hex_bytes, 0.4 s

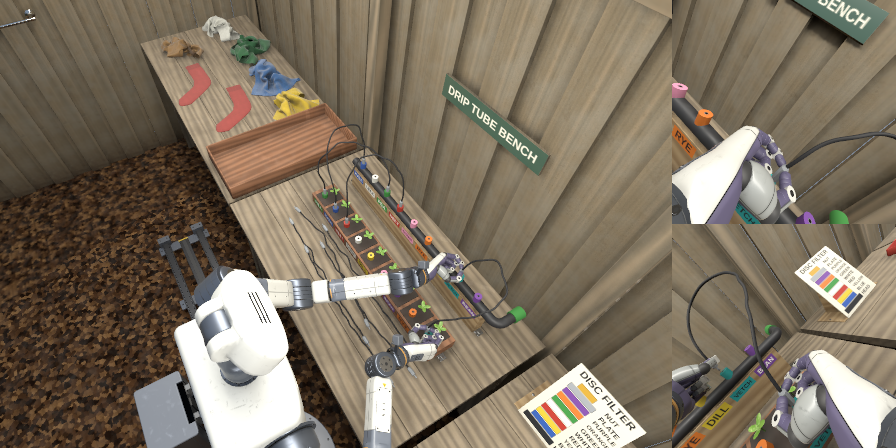R 278 1266 554, 33 30 89, 93 7 -37, 1, tips 18 34 106, 19 56 108, 7 45 62, -10 43 56, -22 41 51. L 396 1186 702, 93 29 -23, -25 1 -97, 1, tips 18 -35 105, 19 -57 107, 7 -45 62, -10 -44 54, -22 -42 50. Base. Camera 2204, -1 80 60, 100 1 0

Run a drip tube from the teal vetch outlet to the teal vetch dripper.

800800800800800800FFF8008008008008008008008008008008008008008008007FE7F67FB800800800FFF8008008008008008008008008008008008008087FF80D800800800
